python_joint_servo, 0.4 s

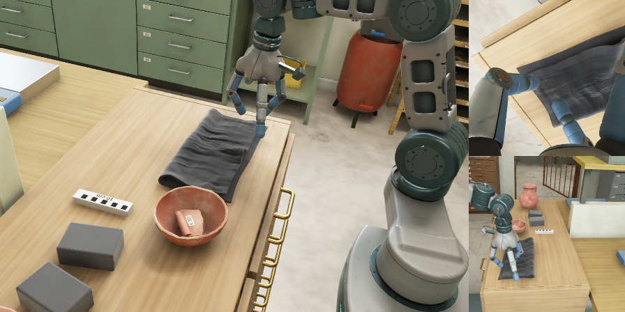R joints 87 -66 16 93 -4 70 -36, 442 -298 67, 4 1 -100, 94 33 4, 32, tips 0 -27 157, 123 0 139, 0 25 157, -123 0 139. Torso joints 532. Camera 312 588 578, 14 -79 -59, -96 -25 11
arm.servo_j([1.521, -1.153, 0.273, 1.625, -0.069, 1.214, -0.635])
arm.gripper.move(0.032)
arm.move_thumb(0.000, -0.027, 0.157)
arm.move_index(0.123, 0.000, 0.139)
arm.move_middle(0.000, 0.025, 0.157)
arm.move_ring(-0.123, 0.000, 0.139)
torso.move(0.532)

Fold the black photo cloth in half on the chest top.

arm.servo_j([1.514, -1.148, 0.300, 1.633, -0.002, 1.211, -0.678])
arm.gripper.move(0.036)
arm.move_thumb(0.000, -0.028, 0.158)
arm.move_index(0.124, 0.000, 0.138)
arm.move_middle(0.000, 0.027, 0.158)
arm.move_ring(-0.124, 0.000, 0.138)
